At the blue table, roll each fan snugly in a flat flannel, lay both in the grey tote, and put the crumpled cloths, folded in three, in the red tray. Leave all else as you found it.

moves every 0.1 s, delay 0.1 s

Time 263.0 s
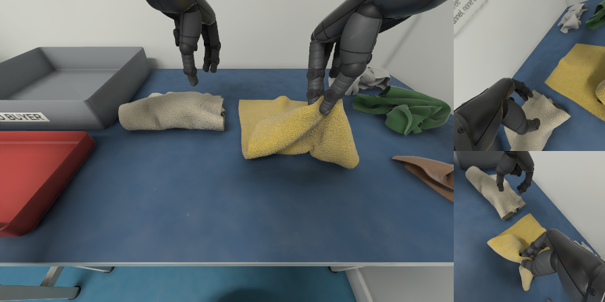C548 R535531302500598479472520594000t516535625i524549625m506550625r490543556l478542551e607511258 L489533332500600500462500407049t515485624i524422626m506422625r490460566l479461559e415511271 E500520

R498501474504492501500
R498505475504492501500
R499509476504492501500
R499512476504492501500
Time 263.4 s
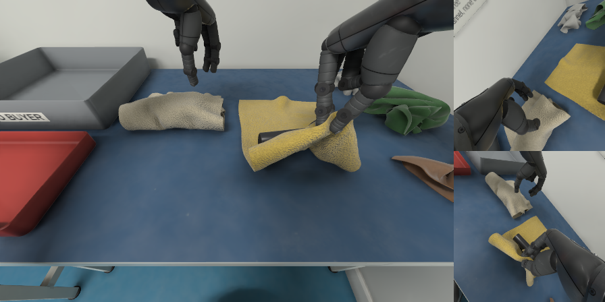C548 R535532292501599485462514591000t516535625i524549625m506550625r490543556l478542551e613512254 L489533332500600500462500407049t515485624i524422626m506422625r490460566l479461559e415511272 E500520

R499515477503493501500
R499517479503493501500
R499518481502494501500
R499517483502495501500e510509492
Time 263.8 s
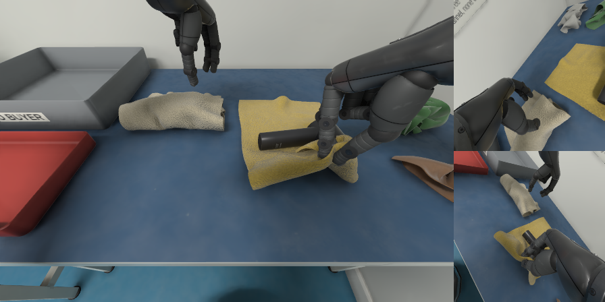C548 R534538284500600490453509588000t517536625i524549625m506549625r490543556l478542551e618516250 L489533332500600500462500407049t515485624i524422626m506422625r490460566l479461559e415511272 E500520

R499518485502495501500e509509492
R500520486502496500500e509510493
R500521488502496500500e507512496
R500521490501497500500e507511496
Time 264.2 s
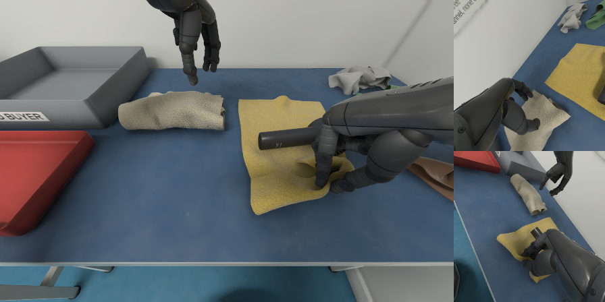C548 R534545278500600493447506585000t517536625i524549625m506549625r490543556l478542551e622519247 L489532332500600500462500407049t515485624i524422626m506422625r490460566l479461559e415511271 E500520

R499519492501497500500
R500515494
R499508496
hold
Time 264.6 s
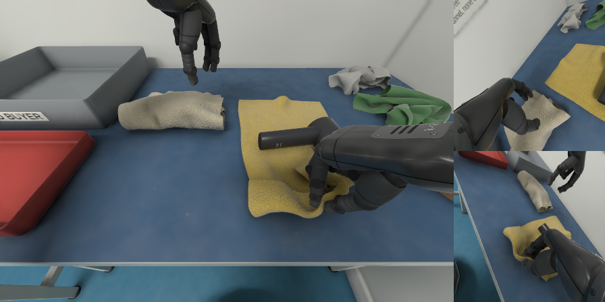C548 R534553276500600495444505583000t517536625i524549625m506549625r490543556l478542551e624523246 L489532332500600500462500407049t515485624i524422626m506422625r490460566l479461559e415511271 E500520

hold
hold
hold
B498500500
B490500500
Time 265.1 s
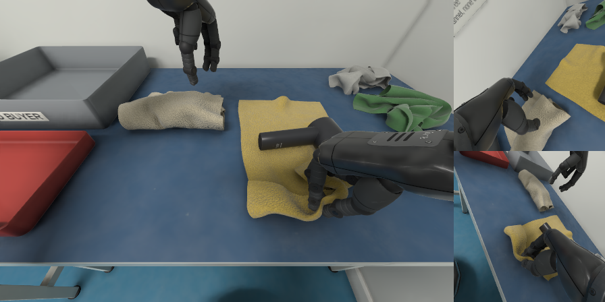C548 R534554275500600495444505583000t517536625i524549625m506549625r490543556l478542551e624523245 L489532332500600500462500407049t515485624i524422626m506422625r490460566l479461559e416511271 E500520

B475500500
B459500500
B448500500
B444500500
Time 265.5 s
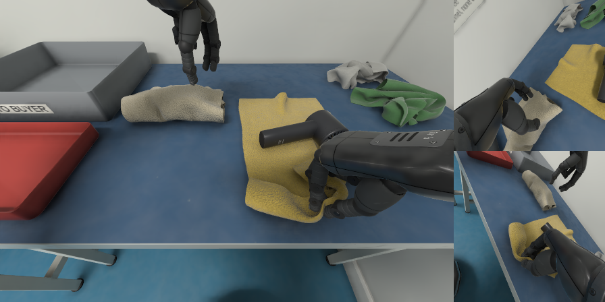C549 R534554274500600494444505583000t517536625i524549625m506549625r490543556l478542551e624522244 L489532331500600500462499407049t515485624i524422626m506422625r490460566l479461559e415510270 E500520

B449500500
B459500500
B475500500
hold
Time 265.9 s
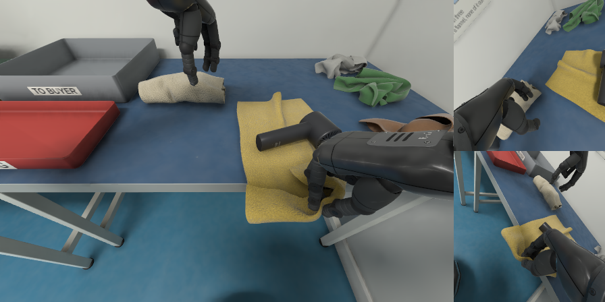C548 R534554276501600495444504583000t517536625i524549625m506549625r490543556l478542551e624524247 L489532332500600500462500407049t515485624i524422626m506422625r490460566l479461559e416511273 E500520

hold
hold
hold
hold
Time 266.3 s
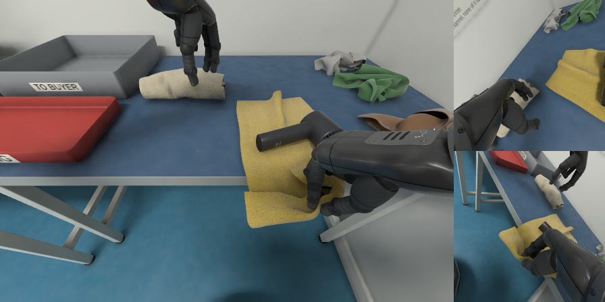C548 R534554275500600494444505583000t517536625i524549625m506549625r490543556l478542551e624523245 L489533332500600499462499407049t515485624i524422626m506422625r490460566l479461559e416511271 E500520

hold
hold
hold
hold
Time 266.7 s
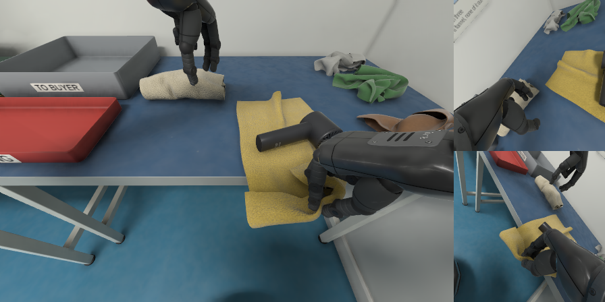C548 R534554275500600495444505583000t517536625i524549625m506549625r490543556l478542551e624523246 L489532332500600500462500407049t515485624i524422626m506422625r490460566l479461559e415511272 E500520

hold
R500498498
R500498497t502528487i496489495m499492494r500500501l500500501
R500496496t499504497i500510501m501512500r500499504l500499503
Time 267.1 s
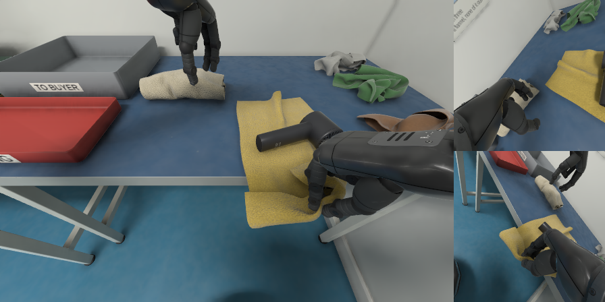C548 R534554275500600495444505583000t517536625i524549625m506549625r490543556l478542551e624523245 L489532332500600500462500407049t515485624i524422626m506422625r490460566l479461559e416511271 E500520

R499496496t498481499i501529501m501523500r500498508l500499505
R499496497t498475500i500527500m501528501r500498505l501498507 L499499499
R499498498500499500500t499474500i499521498m500524500
Rt500488500i498510498m500512500r500500502l501499503
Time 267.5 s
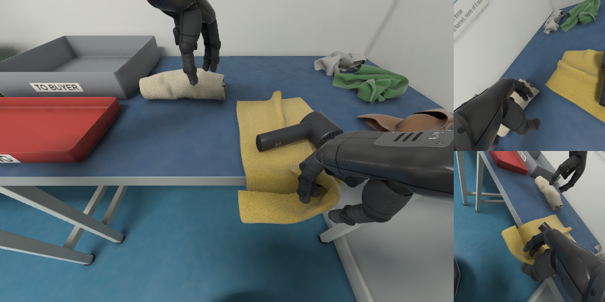C548 R534553274500600495444505583034t515523624i525573627m506570625r490541562l478540556e624523245 L489532332500600500462500407049t515485624i524422626m506422625r490460566l479461559e416511271 E500520

Rt500497500i499504500m500504500r500500502
Ri500501500m500499500r500500502l500500501
Rm500499500r500500502
Rt500501500r500500502
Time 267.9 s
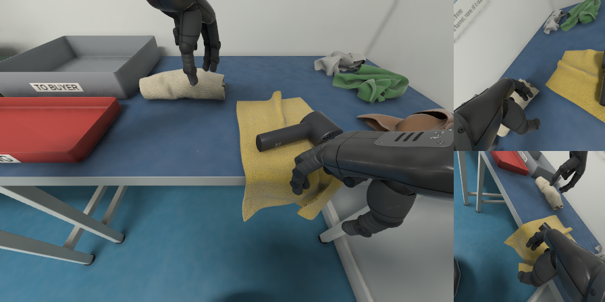C548 R534553274500600495443505582056t515511624i524582625m506582625r490540564l479539559e624523245 L489532332500600500462500407049t515485624i524422626m506422625r490460566l479461559e415511271 E500520

hold
hold
hold
hold
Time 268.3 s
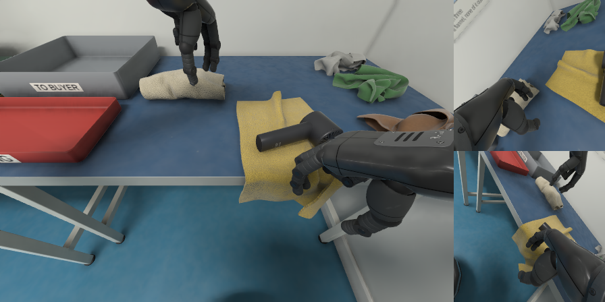C548 R534553274500600495443505582054t515512624i524581625m506581625r490540566l478539560e624523245 L489532332500600500462500407049t515485624i524422626m506422625r490460566l479461559e415511271 E500520

R499494499 Lt500502500i500497500m500497500
R500489500
R500482501500501501500 L500499499
R501479502500502500500
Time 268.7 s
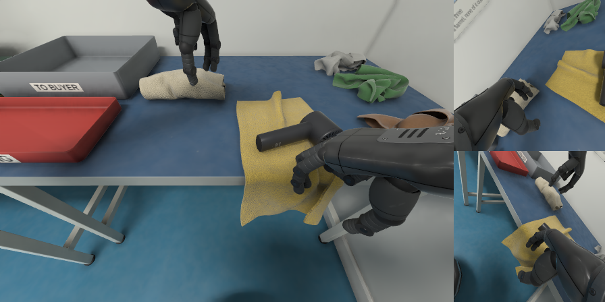C548 R534551274500600495443505582054t515512624i524581625m506581625r490540566l478539560e624522245 L489532332500600500462500407052t515486624i524420626m506420625r490460566l479461559e415511271 E500520

R502477503500503500500 L501499499500499500500
R504478505500503500500 L501499500
R507479510501504500500 L502499500
R510479516502505500500 L503499501500499499500
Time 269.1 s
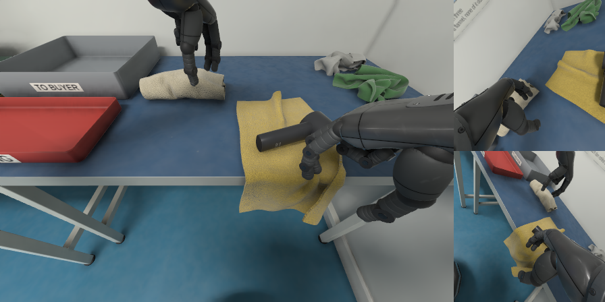C548 R535544276500600494446504584054t515512624i524581625m506581625r490540566l478539560e623520245 L490533332500600500463500407053t515487624i524419626m506419625r490460566l479461559e416511272 E500520

R514479524502507499500e499495499 L506499501
R518480530502508499500e500497499 L508499502500499500500
R521482535503509499500e499499501 L510498502500499500500
R522484538503509500500e498500503 L510498502501498500500
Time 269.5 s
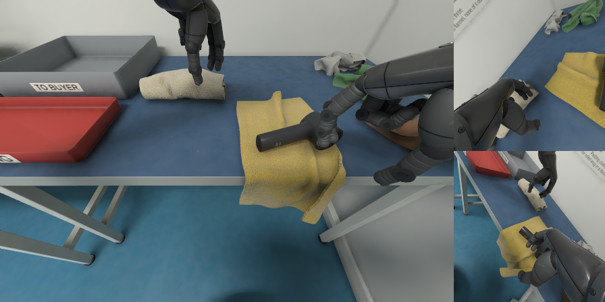C548 R541536284500600496453503588054t515512624i524581625m506581625r490540566l478539560e622518245 L492533333500600500464500407053t515487624i524419626m506419625r490460566l479461559e418510272 E500520

R520488539502509500500 L511499503501498500500
R517492538502509500500 L511499503500498500500
R514497537501508499500 L511500503500498500500
R512499536501507499500 L512500504500498500500
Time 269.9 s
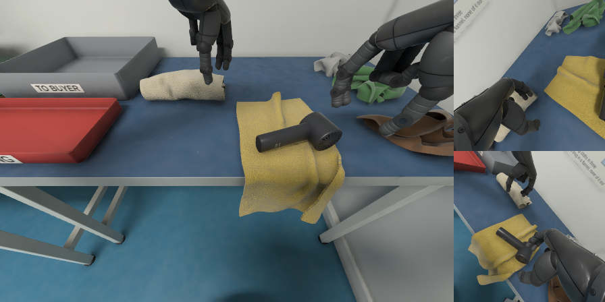C548 R549532300499600499464501593054t515512624i524581625m506581625r490540566l478539560e621518247 L496533335500600500466500406053t515487624i524419626m506419625r490460566l479461559e423510274 E500520

R511499536501507500500 L512499504500497500500
R510500536501507500500 L513499505500497500500
R510500537501507500500e489498513 L514500506501497500500
R508501538501507499500e487497514 L515500506501497500500
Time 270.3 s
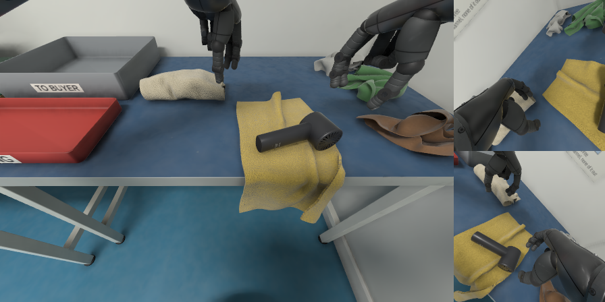C548 R553532314499600499473500596054t515512624i524581625m506581625r490540566l478539560e618519251 L501533336500600499470499405053t515487624i524419626m506419625r490460566l479461559e428509275 E500520

R508502539501507500500e486497515 L515501506500496500500
R506503538501506500500 L515500507500496500500
R505503533501505500500 L513500506500497499500
R503503524500504500500 L510501504500498499500
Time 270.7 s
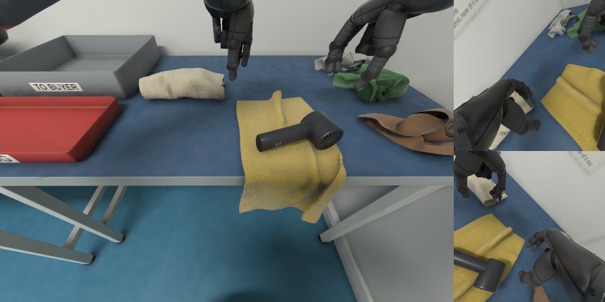C548 R557533329499600500482500598054t515512624i524581625m506581625r490540566l478539560e614517256 L507533339500600500474500403053t515487624i524419626m506419625r490460566l479461559e436508276 E500520

R501501513 L505500502501498500500
L502498500501499500500
hold
hold
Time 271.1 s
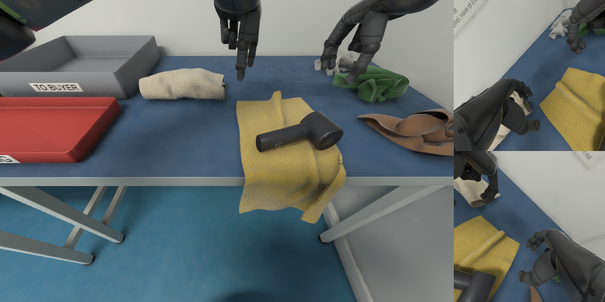C548 R558534336499600499485501599054t515512624i524581625m506581625r490540566l478539560e611517259 L510534341500600500477500403053t515487624i524419626m506419625r490460566l479461559e440509276 E500520

hold
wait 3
R498498499
hold
hold
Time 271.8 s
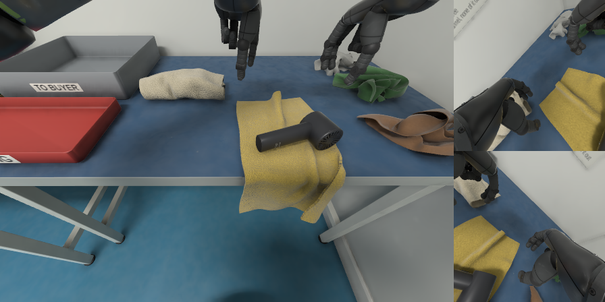C548 R558534336499600500485500599054t515512624i524581625m506581625r490540566l478539560e611518259 L510534341500600500477500403053t515487624i524419626m506419625r490460566l479461559e439509276 E500520

R499498499
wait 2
R499499500t500506500i500494500m500494500 L502499493499498500500t500502500i500499500m500499500
R499499501500499501500t500511500i500489500m500489500 L506500487499495500500
R500499501500498502500t500512500i500488500m500488500 L511500479498492500500
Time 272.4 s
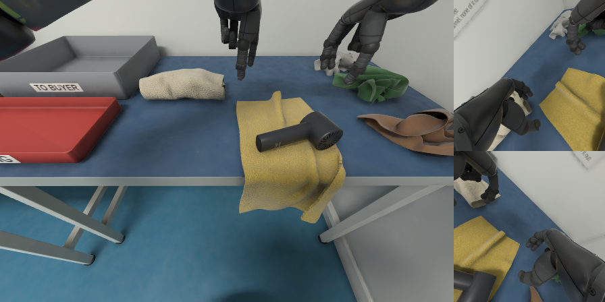C548 R558534336499600500485500599052t515513624i524580625m506580625r490540566l478539560e610517259 L510534340500600500477500403054t515487624i524419626m506419625r490460566l479461559e440509276 E500520

R500500501500497504500t500511500i500489500m500488500 L514501475497490501500e513491495
R500501501500497505500t500510500i500489500m500488500 L515501473497489501500
R499502501499497506500t500510500i500489500m500489500 L515502473497489501500
R499502500499496506500t500509500i500495500m500495500 L514503475497490500500
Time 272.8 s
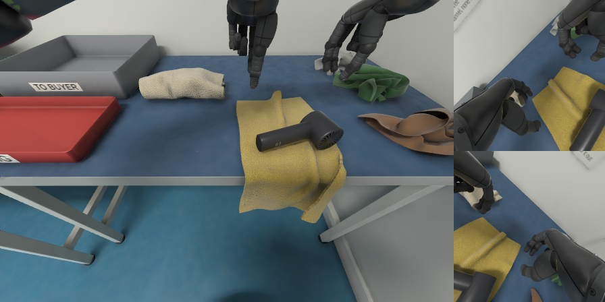C548 R558534337495600499482500598023t515527624i524565625m506565625r490540566l478539560e611519259 L516534331500600497489497401056t515489624i524418626m506418625r490460566l479461559e443505274 E500520

R498503500499496507500t500504500i500496500m500497500 L513504476496490500500
R498505500499496507500t500500499i499499500 L512504478496491501500
R498505500498496508500t501505498i499496499m500495498r500500499l501500499 L512505479496491501500
R498507499498495509500t500502500i500499500m500499500r500500501l501500500 L511505480496491501500
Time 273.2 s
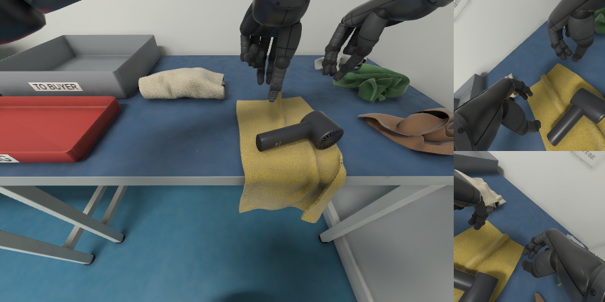C548 R557536337486599497477500597009t515534624i524558625m506558626r490540566l478539560e613522259 L521536322500600492503492400056t515489624i524418626m506418625r490460566l479461559e449503273 E500520

R498508498498494510500t501505499i500498499m500498499r500500499 L511507481496491501500
R496511496497493511500t501510497i499495498m500496498r500500497l500500498 L510509481496490501500
R494514495496493513500t500499501i500501501m500501501r499500500l500499500 L510512482496491501500
R493517494495493513500r500500501l500500501 L509513485496492501500e515502499
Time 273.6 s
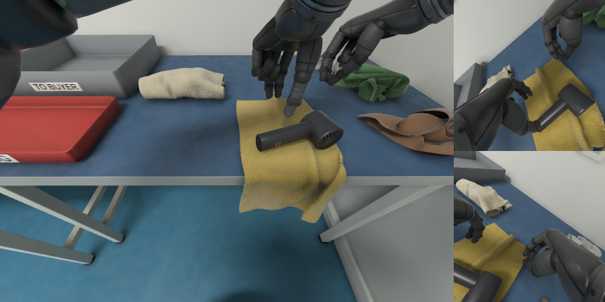C548 R556539337474596492470500595000t516540623i523555624m506555624r490540565l479539559e615527258 L526539315500599487515487402056t515489624i524418626m506418625r490460566l479461559e455503273 E500520

R494518493496494511500i501503501 L507514488497493501500
R494516493497496508500m500501500 L504514491498495501500
R495515494498498505500 L501515494
R496515496498500503500 L500515497
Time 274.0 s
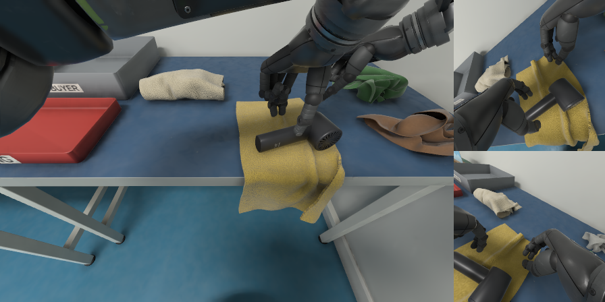C548 R553547334461591485462500593005t515537625i524557625m506557626r490540566l479539560e618534257 L529545310500599483525483405056t515489624i524418626m506418625r490460566l479461559e459504273 E500520

R496515496499500502500 L500515498
R496514496500500502500 L500515499500499500500
R497513496 L499515498
R498510497500500501500 L499513499
